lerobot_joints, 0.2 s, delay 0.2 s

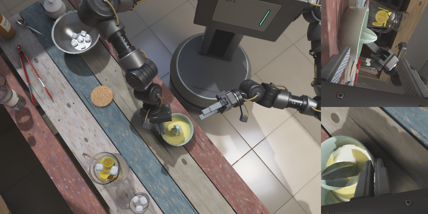R joints -59 146 48 107 -33 0 -34, 613 -193 36, 42 34 -84, 33 -92 -20, 4. L joints 59 28 -90 125 24 -42 -40, 518 -51 75, 66 -75 -3, 2 -2 100, 76. Torso joints 572. Camera 787 -155 1073, -25 -6 -97, -25 97 0
{"right_j1.pos": -59.2, "right_j2.pos": 145.7, "right_j3.pos": 48.2, "right_j4.pos": 107.5, "right_j5.pos": -32.6, "right_j6.pos": -0.2, "right_j7.pos": -34.1, "right_grip.pos": 4, "left_j1.pos": 59.4, "left_j2.pos": 27.9, "left_j3.pos": -89.7, "left_j4.pos": 125.1, "left_j5.pos": 24.0, "left_j6.pos": -42.4, "left_j7.pos": -40.4, "left_grip.pos": 69, "t1.pos": 572.4}

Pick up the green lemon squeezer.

{"right_j1.pos": -55.5, "right_j2.pos": 145.7, "right_j3.pos": 48.7, "right_j4.pos": 107.3, "right_j5.pos": -34.3, "right_j6.pos": 3.2, "right_j7.pos": -32.9, "right_grip.pos": 0, "left_j1.pos": 59.4, "left_j2.pos": 27.8, "left_j3.pos": -89.7, "left_j4.pos": 125.1, "left_j5.pos": 24.1, "left_j6.pos": -42.4, "left_j7.pos": -40.4, "left_grip.pos": 69, "t1.pos": 572.5}
